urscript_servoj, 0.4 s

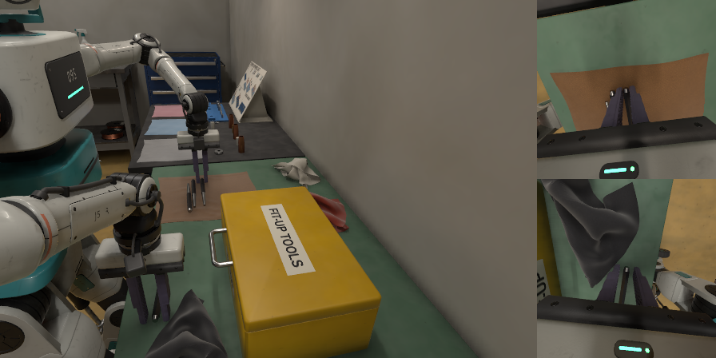R joints 94 71 -124 139 68 -70 -15, 272 -268 15, 0 0 -100, -100 6 0, 29. L joints 99 56 -123 117 -98 65 151, 383 263 16, 0 1 -100, 100 0 0, 15. Torso joints 360. Base. Camera 373 -701 511, 22 86 -46, 97 -23 3
servoj([1.6478, 1.2350, -2.1577, 2.4281, 1.1860, -1.2217, -0.2532]) # right
rq_move(198) # right
servoj([1.7298, 0.9832, -2.1482, 2.0494, -1.7071, 1.1403, 2.6405]) # left
rq_move(226) # left
set_torso([0.360])
set_base([0.000, 0.000, 0.0000])

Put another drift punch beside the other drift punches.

rq_move(255) # right
servoj([1.7298, 0.9849, -2.1479, 2.0495, -1.7060, 1.1397, 2.6388]) # left
rq_move(196) # left
set_base([0.000, 0.000, 0.0001])
